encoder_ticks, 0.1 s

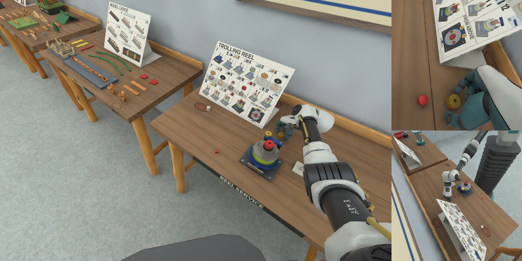R joints 37 32 43 45 -53 -35, 555 -517 868, 0 0 -100, 100 7 0, 24, tips 15 20 124, 15 74 125, 6 44 74, -10 41 66, -21 39 60. Torso joints 455. Base. Camera 69 -19 1554, 64 -11 -76, -18 -98 0
2472,2410,2533,2561,1447,1652,24,15,20,124,15,74,125,6,44,74,-10,41,66,-21,39,60,455,0,0,2048

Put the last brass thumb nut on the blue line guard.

2470,2409,2535,2561,1448,1654,24,15,19,124,15,74,125,6,43,74,-10,40,65,-21,39,59,455,0,0,2048
